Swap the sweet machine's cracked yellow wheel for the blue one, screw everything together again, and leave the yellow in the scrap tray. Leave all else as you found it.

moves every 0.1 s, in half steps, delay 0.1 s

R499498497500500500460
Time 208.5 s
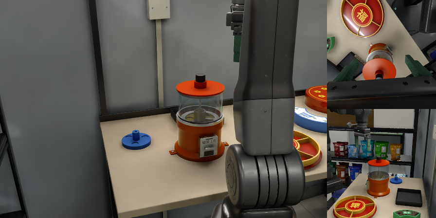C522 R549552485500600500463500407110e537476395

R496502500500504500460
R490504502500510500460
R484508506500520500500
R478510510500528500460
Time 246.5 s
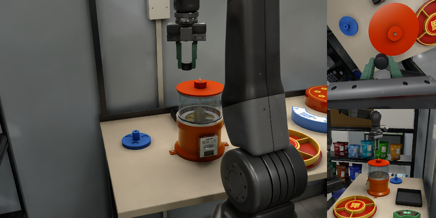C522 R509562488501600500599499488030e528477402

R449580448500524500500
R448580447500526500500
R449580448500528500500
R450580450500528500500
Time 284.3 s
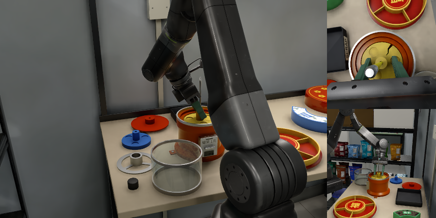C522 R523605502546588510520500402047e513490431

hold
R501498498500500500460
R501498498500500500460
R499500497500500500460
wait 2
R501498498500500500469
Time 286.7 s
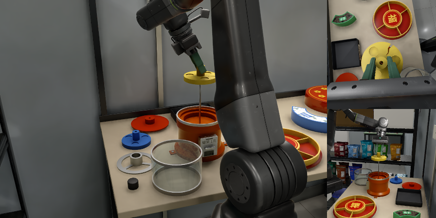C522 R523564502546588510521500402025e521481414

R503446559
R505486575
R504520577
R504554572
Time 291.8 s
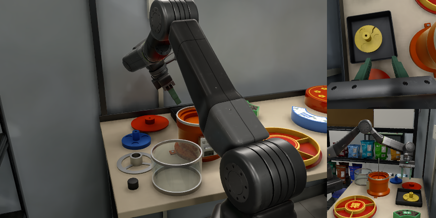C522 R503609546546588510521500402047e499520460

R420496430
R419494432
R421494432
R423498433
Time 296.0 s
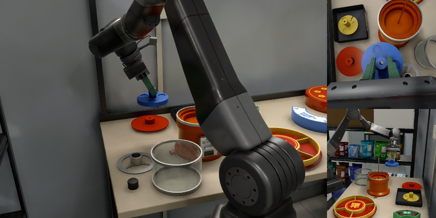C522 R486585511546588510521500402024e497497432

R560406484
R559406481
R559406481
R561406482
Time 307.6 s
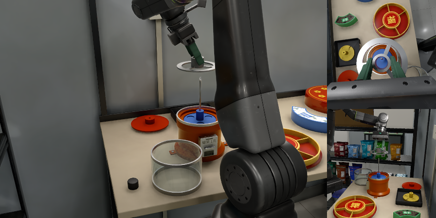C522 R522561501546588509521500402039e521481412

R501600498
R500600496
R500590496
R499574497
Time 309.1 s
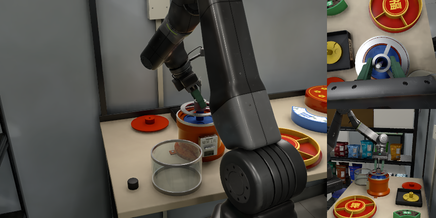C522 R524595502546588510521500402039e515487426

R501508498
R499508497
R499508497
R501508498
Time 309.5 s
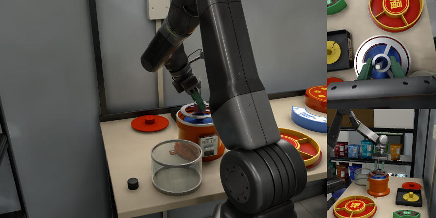C522 R523598502546588510521500402039e515488427

R501508498
R501508498
R500508496
R500508496
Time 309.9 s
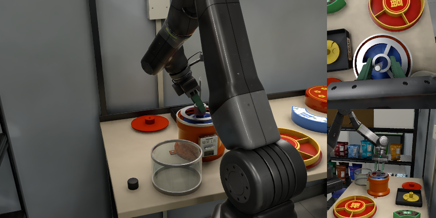C522 R523600502546588510521500402039e514489428

R501508498
R501508498
R501508498
R499508497
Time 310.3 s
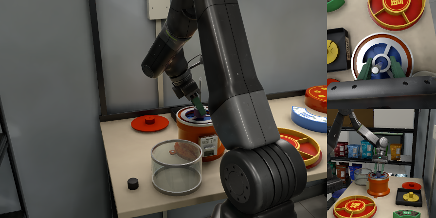C522 R524602502546588510521500402039e513490430

R501508498
R501508498
R501508498
hold
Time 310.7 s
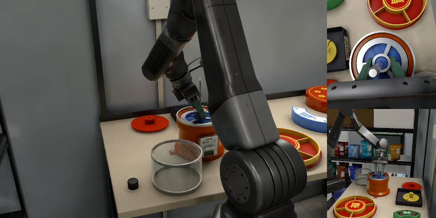C522 R524604502546588510521500402039e513490431

R501498498
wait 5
R499498497500500500521
hold
hold
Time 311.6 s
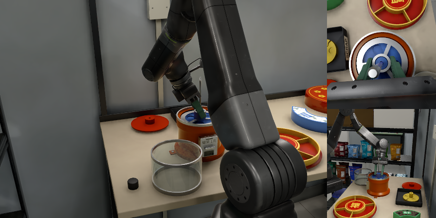C522 R523605502546588510521500402051e513490431

hold
hold
R501484498
R501464498
R502436496
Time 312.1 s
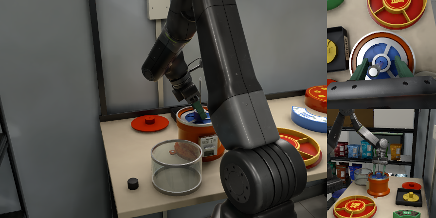C522 R523603502546588510521500402060e513490430

R502412496
R499396497
R499392497
R501392498500502500500
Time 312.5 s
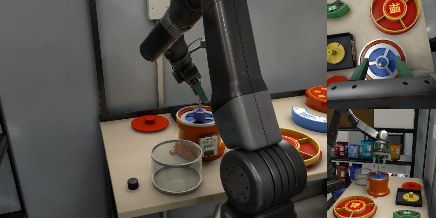C522 R523583502546588510521500402060e518484419

R500394496500504500466
R491406482501510503500
R479424464499520506500
R466452445498528510500
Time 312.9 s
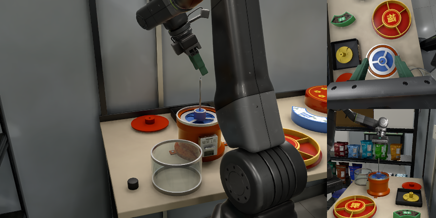C522 R523564501545589508518500402060e521481413

R459482432499532513500
R457512431500532513500
R462534440500534513500
R465544446500534513500
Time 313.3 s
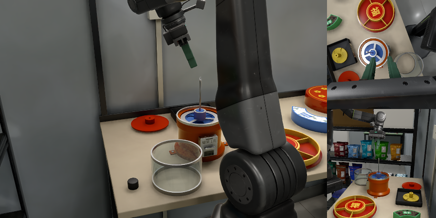C522 R515559488538592499496501400026e523479406

R467546452501534512500
R469542453503532512500
R470542455503534512500
R470542455505534513500
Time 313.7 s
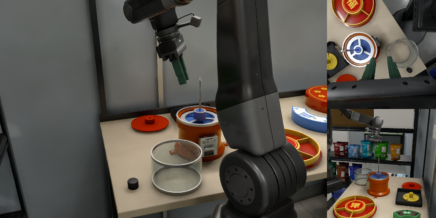C522 R507569478529595492471501404026e523478403

R470542455505534513500
R470540455506532511500
R469540457506532511500
R467542456506534511500
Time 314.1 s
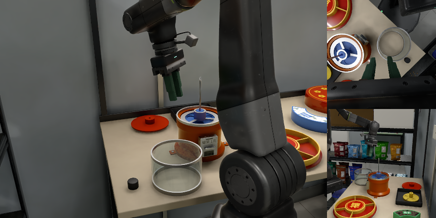C522 R501578468518598490448501415026e524477400

R468542454508534511500
R466544454509532509500
R467546452509532509500
R465552448509534509500
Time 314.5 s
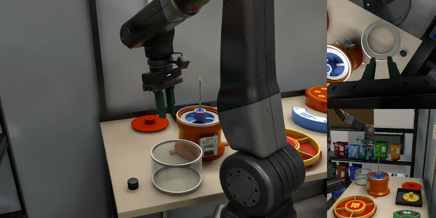C522 R494588459508599492429501430026e524477396

R462556445509534509500
R468560454509528509500
R479560468508522506500
R490550484
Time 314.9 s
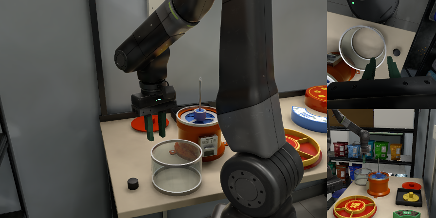C522 R486600448502600498414501449026e522477394

R495536496501504503500
R500520500
hold
R501500498500500500500
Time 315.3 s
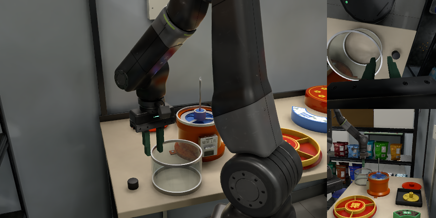C522 R485608447500600500411500454026e517478398

hold
hold
R501510498
R501522498
R499536497
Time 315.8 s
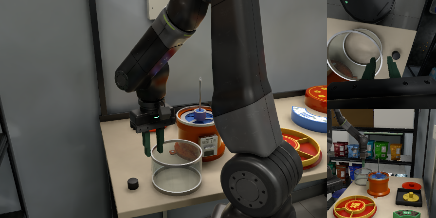C522 R485609447500600500411500454026e517478398

R499542497
R501538498
R500528500
R500514500
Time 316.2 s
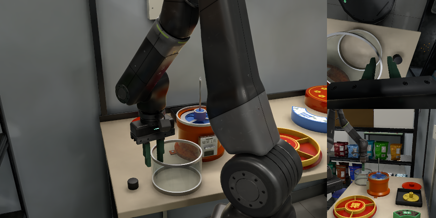C522 R484617446500600500411500454026e510481403

R501504498
hold
R501500498500500500474
hold
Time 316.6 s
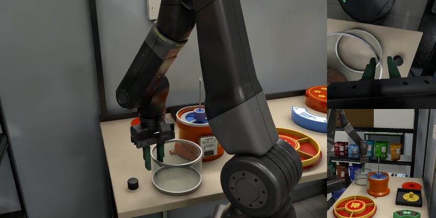C522 R484619446500600500411500454026e509482405

hold
hold
hold
hold
hold
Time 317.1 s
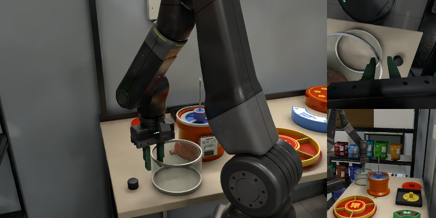C522 R484620446500600500411500454026e509482405

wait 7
R502500501
hold
hold
R501486498
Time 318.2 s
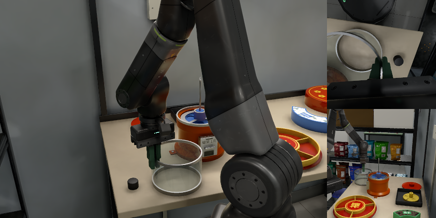C522 R484620447500600500411500454004e509482405

R501466498500498500500
R503436499501492498500
R502412501501486498500
R500398500502480501500
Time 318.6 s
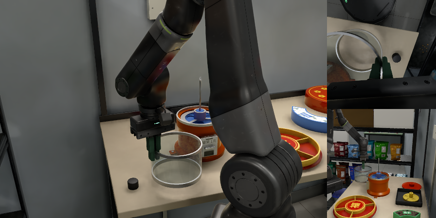C522 R485610447500600500413500450004e514479401

R502392501500478500500
R512396508501476498500
R522402519501474498500
R533406529501472498500
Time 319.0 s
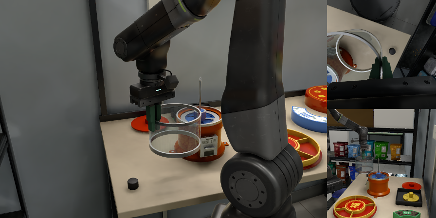C522 R486588448500600500423500436004e529475388

R539406536501470498500
R542406537501468498500
R541404539503466499500
R541406539503466499500
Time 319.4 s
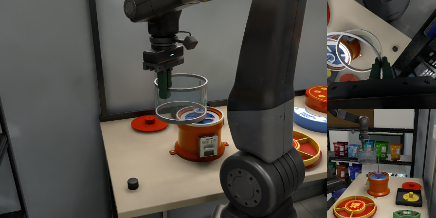C522 R494568455500600499439499420004e537475382

R543410540501466498500
R551422546501466498500
R561434555503466499500
R567442560503466499500
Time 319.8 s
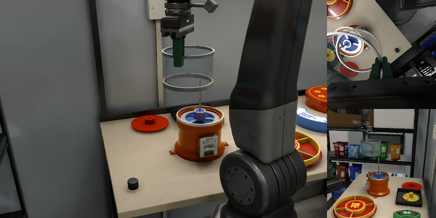C522 R505550465499600499462499408004e538475380

R568448563501466498500
R567468560501470498500
R562494557503472499500
R551528546503474499500
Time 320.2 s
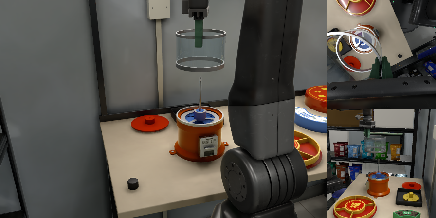C522 R519542478499600499485499401004e535475386

R538558533503474499500
R521586516503474499500
R506600505503474499500
R499608497503476499500
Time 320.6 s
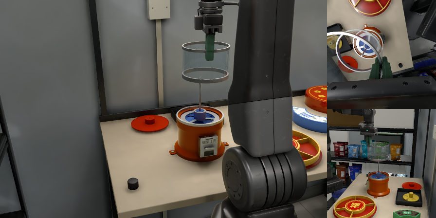C522 R527556484499600499505499400004e534476394

R497606496503478499500
R497594496503484499500
R497576496503488499500
R499554497
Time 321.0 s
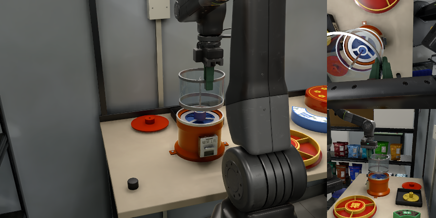C522 R526578484500600499519499402004e532477401

R499534497
R499514497
hold
hold
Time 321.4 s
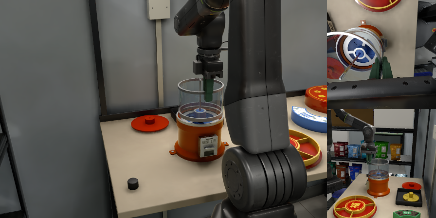C522 R526585484500600500521500402004e531478405

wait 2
R501498498502500501500
R498498499
R496500498
R496504498
